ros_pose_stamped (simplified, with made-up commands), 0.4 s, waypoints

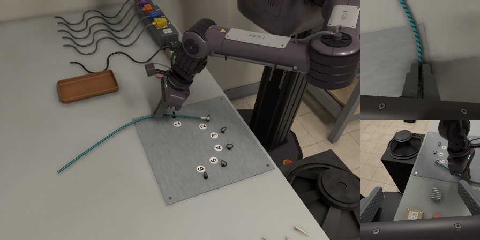R 392 -109 1064, -13 80 -58, 99 13 -3, 110. L 539 70 821, 38 -19 -91, -45 -89 1, 5. Camera 853 658 1493, -38 -57 -73, -85 53 2
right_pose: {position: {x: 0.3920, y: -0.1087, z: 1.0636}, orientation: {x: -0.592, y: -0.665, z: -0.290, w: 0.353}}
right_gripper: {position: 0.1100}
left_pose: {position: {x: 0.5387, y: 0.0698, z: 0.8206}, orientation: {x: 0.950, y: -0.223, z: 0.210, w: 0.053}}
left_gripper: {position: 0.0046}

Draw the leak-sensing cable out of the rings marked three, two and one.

right_pose: {position: {x: 0.3920, y: -0.1091, z: 1.0636}, orientation: {x: -0.592, y: -0.665, z: -0.290, w: 0.352}}
left_pose: {position: {x: 0.5763, y: 0.0596, z: 0.8244}, orientation: {x: 0.963, y: -0.154, z: 0.219, w: 0.035}}
left_gripper: {position: 0.0000}
